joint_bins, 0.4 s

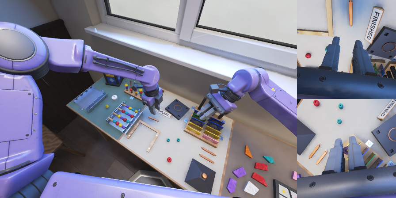R joints 67 67 121 115 78 110 -100, 409 -196 178, -21 45 -87, 92 40 -1, 13. L joints 129 14 46 102 -24 -60 -51, 447 14 125, -9 -18 -98, 86 -52 1, 27. Torso joints 676. Base. Head 7 52. Camera 125 9 625, 61 8 -79, 12 -99 0

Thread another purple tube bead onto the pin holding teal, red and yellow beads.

141 63 119 87 102 121 167 0 124 100 133 153 116 186 153 73 128 128 128 128 128 128
